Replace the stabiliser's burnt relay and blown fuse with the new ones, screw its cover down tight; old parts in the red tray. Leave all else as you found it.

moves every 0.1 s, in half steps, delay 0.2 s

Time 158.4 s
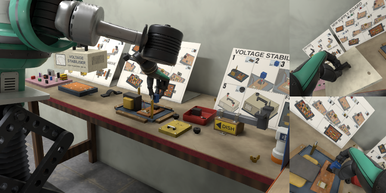C519 R514601548500600501564500577015t518532624i523563625m504561624r490543556l478541551e513531447 L427551592500600500453500411008t515464624i524441625m508441626r491466565l479460553e334516591

R502510499
R502510499
R502512499500498500500
R500512497
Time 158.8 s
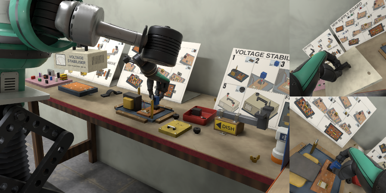C519 R514604548500600500564500577015t518532624i523563625m505561625r490543556l478541551e512532448 L427551592500600500453500411008t515464624i524441625m508441626r491466565l479460553e334516591

R500516497
R499520498t502538481
R499524498
R499528498
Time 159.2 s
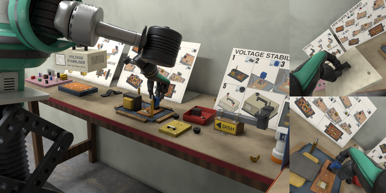C519 R515604548501600501564499577015t518532624i523563625m505561624r490543556l478541551e512532448 L427551591500600500453500411008t515464624i524441625m508441626r491466565l479460553e334516591

R499534498
R501502502500500500500
hold
Rt504539480m500483491
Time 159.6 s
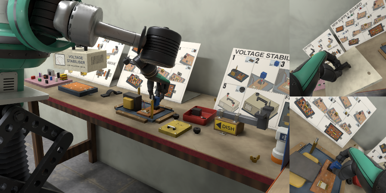C519 R515604548501600501564498577015t517531624i523562625m505561624r490543556l478541551e512533448 L427551591500600500453500412008t515464624i524441625m508441626r491466565l479460553e334516591

hold
R503502500
hold
R503498500500500500500
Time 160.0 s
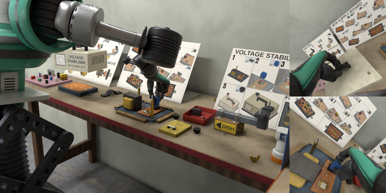C519 R514604548500600501564499577016t515532624i523562625m506562625r490543556l478541551e512533447 L427551591500600500453500411008t515464624i524441625m508441626r491466565l479460553e334516591

R503492500
R504486499497500500500t506539480m499481490
R503482498
R500486497
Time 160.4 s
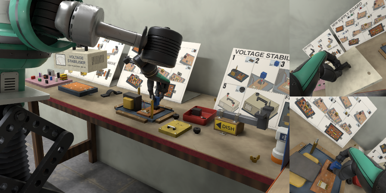C519 R515604548500600500563500577016t515532624i523562625m506562625r490543556l478541551e512533447 L427551592500600500453500411008t515464624i524441625m508441626r491466565l479460553e334516591

hold
hold
hold
hold
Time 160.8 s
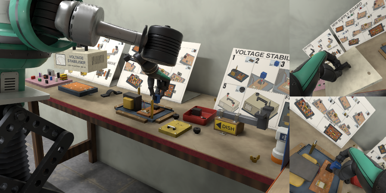C519 R515601548500600499564500577016t516532624i523562625m506562625r490543556l478541551e513532447 L427551592500600500453500411008t515464624i524441625m508441626r491466565l479460553e334516591

R500504500
R498508501
R497512500
R497512500t507539481
R497512500
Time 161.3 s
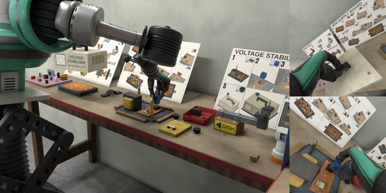C519 R515603548500600500563500577016t516532624i523562625m506562625r490543556l478541551e512532447 L427551592500600500453500411008t515464624i524441625m508441626r491466565l479460553e334516591

R497512500
R499512498
R500516500
R502520499
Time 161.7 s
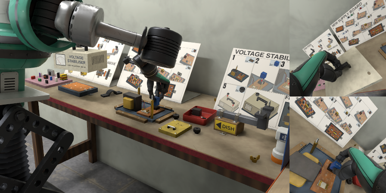C519 R514604548500600500563500577016t516531624i524562625m506562625r490543556l478541551e512533448 L427551591500600500453500411008t515464624i524441625m508441626r491466565l479460553e334516591

R500524497
R500526497
R500526497
R502522499t504539480m499483491
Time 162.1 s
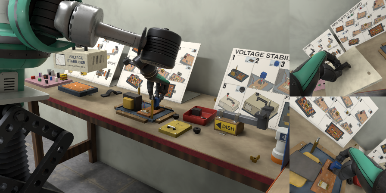C519 R514606548501600500563500578015t516531624i524562625m506562625r490543556l478541551e512533448 L427551591500600500453500411008t515464624i524441625m508441626r491466565l479460553e334516591

hold
hold
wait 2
R502510496t503528489i498488495m500489495
R502500496t501507498i500497499m500497499
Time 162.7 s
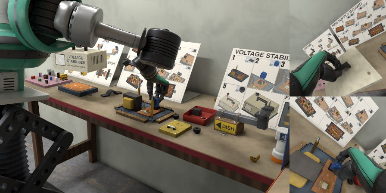C519 R514606548501600500563499577015t515531624i523561625m505561624r490543556l478541551e512534448 L427551591500600500453500411008t515464624i524441625m508441626r491466565l479460553e334516591

R502500499t500499500i500501500m500500499
R502500499t500498500i500501500m500501500
Rt500499500i500502500m500502500
R500498497t500499500i500502500m500502500
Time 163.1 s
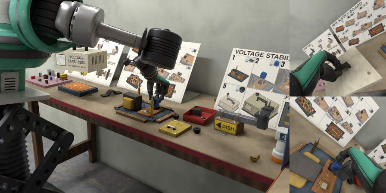C519 R514606548500600500563500577019t515528624i523562625m505562624r490543556l478541551e512534448 L428551592500600500454500411008t515464624i524441625m508441626r491466565l479460553e334516591

R502484499t500493499i500507500m500507500r500499502l500499501
R500466500t500494500m501507501r500499504l501498505e505480497
R500448500t500496500l500499504
R500438497t500500501m501502501r500499506
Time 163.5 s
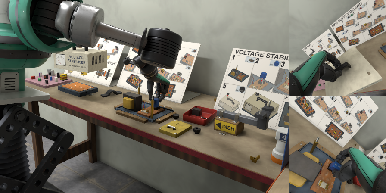C519 R515604548500600499564500577028t515524624i523567625m505567624r490542557l478541551e512533448 L428551592500600500453500411008t515464624i524441625m508441626r491466565l479460553e334516591

R504428482l501499504
R512422465r500499504l501499504
R519434444500502500500l501499504
R524452437r500500502
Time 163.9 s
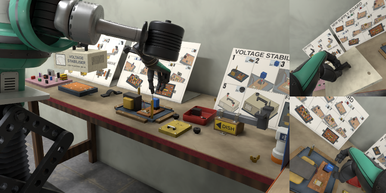C519 R515591546501600500564500577033t515523625i523570625m506571625r490541564l478539557e513528445 L427551592500600500453500411008t515464624i524441625m508441626r491466565l479460553e334516591

R519470444498502501500
R512480462
R506490481
hold
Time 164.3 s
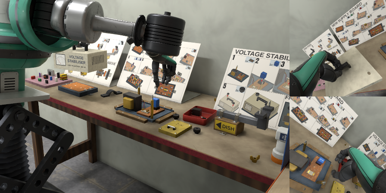C519 R519582535500600500565500576033t515523625i523570625m506571625r490541566l479539560e512523432 L427551591500600500453500411008t515464624i524441625m508441626r491466565l479460553e334516591

hold
hold
Rt500499500i500502501m500499500
Rt500492501i499511502m499492496
Rt500479501i496523502m499481479
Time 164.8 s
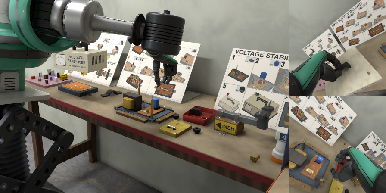C519 R520581533500600499565500576033t515523625i523570625m506571625r490541566l479539560e512522430 L427551592500600500453500411008t515464624i524441625m508441626r491466565l479460553e334516591

Rt500470499i495529499m500474460
Rt500473497i494524496m501483458
Ri495513496m501495475
Ri497505498m501498491
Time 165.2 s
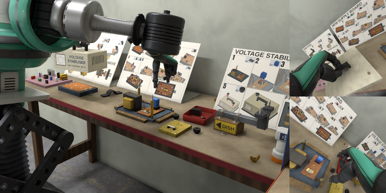C519 R520581533500600499565500576058t515499625i519598626m505546595r490541566l479539560e512522430 L427551592500600500453500411008t515464624i524441625m508441626r491466565l479460553e334516591

Rm500499495
hold
R501500494t500509502i499489502
R505502477498500497500t500515502i499484502
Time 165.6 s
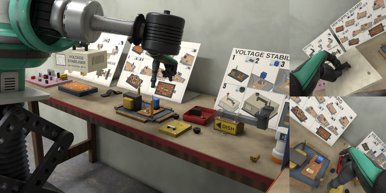C519 R520581533500600499565500576072t515488623i515606623m506543576r490541566l479539560e512522430 L427551592500600500453500411008t515464624i524441625m508441626r491466565l479460553e334516591

R510506451494500492500t500516499i500483497
R515508425490500485500t500512494i500488491
R520510404486500483500t500510488i501489484
R523512395484500482500t501510484i501490486
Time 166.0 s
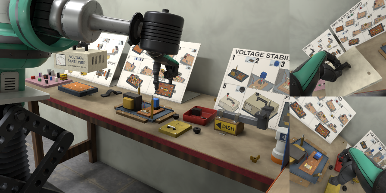C519 R521582527504600497565500576047t515504624i515588623m506543574r490541566l479539560e511521426 L428551592500600500453500411008t515464624i524441625m508441626r491466565l479460553e334516591

R523514398486500483500t501509488i501490492
R517520414487500485500t501512493i501490497
R514526436489500488500t501511498i501489500
R510534459493500493500t502511499i501495500
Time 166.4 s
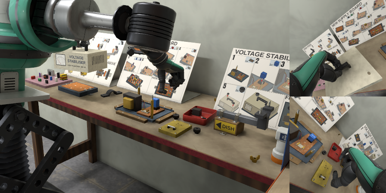C519 R526584506516598487565499576028t516516608i516574608m506543574r490541566l479539560e504516412 L427551591500600500453500411008t515464624i524441625m508441626r491466565l479460553e334516591

R507538475495500496500t501508500i501495500 L500498500
R502540486i501496500
R500540493i500498500
R499542498t500501498i501493497m500500498r500500499l500501499
